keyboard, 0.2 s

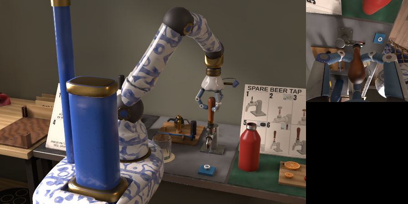R 238 569 1496, 0 100 -1, -68 0 -73, 23, tips 0 -19 132, 15 9 133, -19 11 132. Base. Camera 786, 0 34 94, 100 1 0

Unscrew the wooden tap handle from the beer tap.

> d1 r2 w1 e2 x14 thumb 0 -4 3 index 7 3 5 middle -6 4 4
